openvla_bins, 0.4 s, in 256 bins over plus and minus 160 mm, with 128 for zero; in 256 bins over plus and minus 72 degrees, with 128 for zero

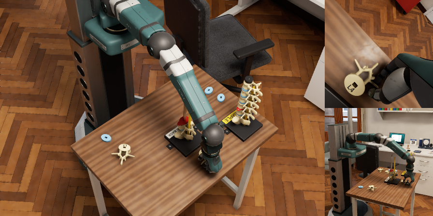R 157 209 1625, -42 16 89, 55 83 11, 9, tips 15 30 124, 15 63 125, 6 44 74. Base. Camera 2183, 0 -63 -78

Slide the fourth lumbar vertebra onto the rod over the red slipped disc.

128 128 128 128 128 128 4 128 132 128 128 125 128 128 128 128 128 128 128
